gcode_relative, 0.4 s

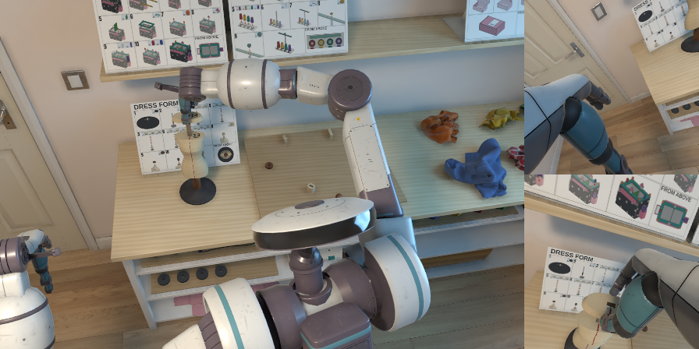R 872 82 1206, 12 18 -98, 88 -48 2, 22, tips 21 28 153, 22 86 155, 9 55 79. L 503 597 1106, 0 0 -100, -100 0 0, 119, tips 22 14 152, 30 -130 154, 6 -130 154. Base. Camera -305 301 2150, 63 -27 -73, -38 -92 1

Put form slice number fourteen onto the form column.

T1 G91 G1 X0.8 Y2.0 Z-23.1 A0.0 B0.0 C0.0 S6.8
